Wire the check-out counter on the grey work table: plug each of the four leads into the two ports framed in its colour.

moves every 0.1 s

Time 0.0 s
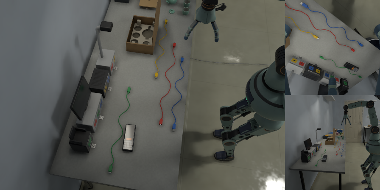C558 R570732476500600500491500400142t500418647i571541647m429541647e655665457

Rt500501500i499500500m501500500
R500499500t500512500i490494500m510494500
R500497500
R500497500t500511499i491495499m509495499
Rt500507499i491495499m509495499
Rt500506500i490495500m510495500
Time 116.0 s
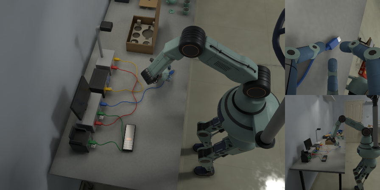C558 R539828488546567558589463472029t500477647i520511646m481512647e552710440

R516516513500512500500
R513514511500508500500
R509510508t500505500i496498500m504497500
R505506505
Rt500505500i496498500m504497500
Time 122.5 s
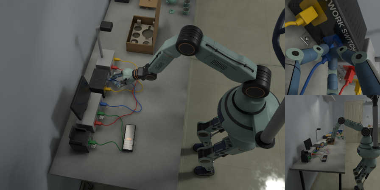C558 R458823472414549516492457590007t500484645i502501644m486508646e551716447

R493500502500499500500t499514493i497498499m514485490
R493501502500499500500t499516492i496497498m516484489
R494500502500499500500t499516492i495497497m516483488
R494500501t499515492
Rt499516491m516484488
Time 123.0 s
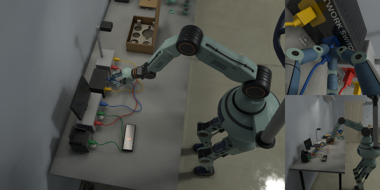C558 R457823473414550514490457590006t500485645i502501644m486508645e551717448

hold
Rt499516491i496498498
hold
R494501501
R493501501500499501500
R493501501
R493501502
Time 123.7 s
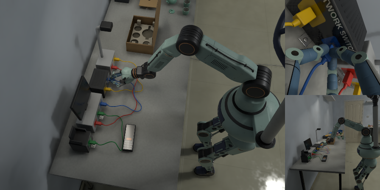C558 R457823473414550513489457590006t500485645i502501644m486507645e551717448

hold
R493501501
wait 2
R496501500t500508496i498499499m509492495
R498501500t500500501i499500500m501500500
R499501500t500498500i502501500m498501500
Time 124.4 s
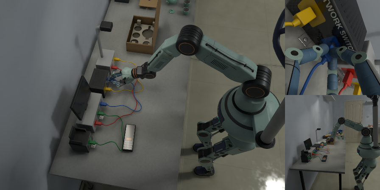C558 R457823473414550513489457590007t500484645i502501644m486508645e551717448

R499501500t500497500i503502500m497501500
R503502499
R509503498
R512504498500501499500t500501500
R511504498t500503500
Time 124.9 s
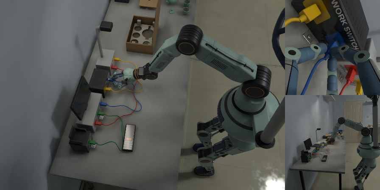C558 R460824472414550514490457590013t500481645i505503644m483509646e551716448

R506502499m502499500
R503501500
hold
Ri498499499
Rt500502501i503502502m503499501
R499501500i504502502
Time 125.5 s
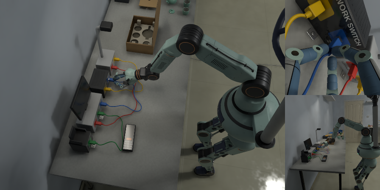C558 R462825472414550514490457590011t500485646i507504645m485508646e551716448

Rt500503501m503499501
R499501500t500504500m504498500
Rt500504500m505498500
Rt500505500m505497500
Rt500505500m501500500
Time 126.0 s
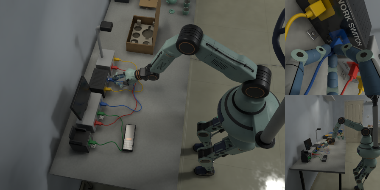C558 R462825472415550514490457590008t500489647i510506646m489506648e551716448

R499500500t500502500m502499499
Rt500506497i493496497m509494495
Rt500506496i492495496m510494495
hold
R497499500
R495497500
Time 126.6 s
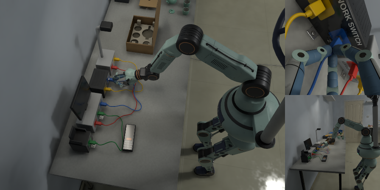C558 R462825472415550514490457590005t500490646i509504646m490506647e551716448

R492497500
R489497500m510495495
R488497500i494498497
R486497500
R486498501
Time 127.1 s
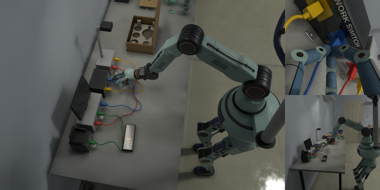C558 R461824472415551515489457590005t500488647i507503645m488503647e551716447

R489500501
R489500501
hold
hold
R492500500t500506498i498499499m510497496
R495500500t500500499i503502501m504501498
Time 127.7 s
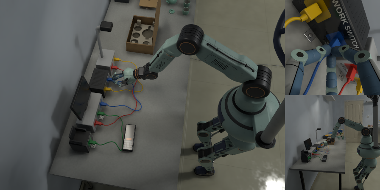C558 R460824472415551514489457590004t500489647i505503644m488504647e551716447

R497500499t500494500i510506502m497504499
R499499499i509505502m498504499
R508494498t500488501i512507502m492508500
R519488497t500493500i506504501m494506500
R529477495t500485500i514508500m486509500
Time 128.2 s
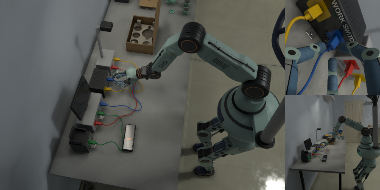C558 R465820471415550514490457590027t500478647i518510647m481511646e553712447

R535468494t500480500i519511500m482510500
R535463494t500483500
R532461494
R524468496i504502500
R516477497
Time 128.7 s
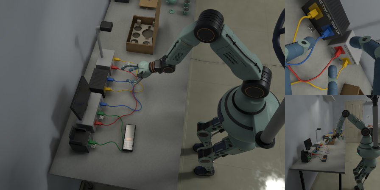C558 R481802468414550514490457590066t500459647i536521647m464521647e566693444

R508488499
hold
hold
hold
hold
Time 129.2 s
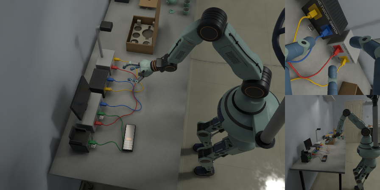C558 R482800468415550514490457590066t500459647i536520647m464521646e569690443

hold
hold
hold
hold
hold
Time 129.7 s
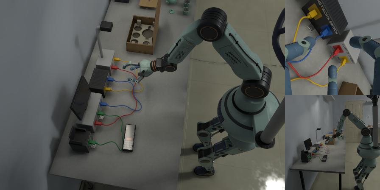C558 R482800468415550514490457590066t500459647i536520647m464521646e569690443

done
